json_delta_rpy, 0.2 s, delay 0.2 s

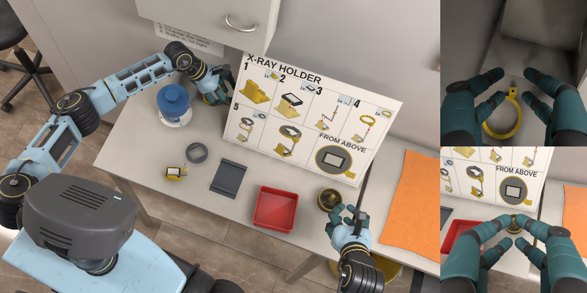R 411 -399 195, 72 26 -64, 34 -94 0, 3, tips 18 -10 131, 19 9 131, -19 9 131, -19 -9 131. L 643 29 63, 22 -58 -79, -94 -35 0, 24, tips 19 20 131, 19 -20 131, -19 -20 131, -19 20 131. Base. Camera 38 -255 1252, 34 18 -92, 46 -89 0

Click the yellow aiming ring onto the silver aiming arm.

{"left": {"position": {"x": 1.2, "y": -1.3, "z": -10.3}}}
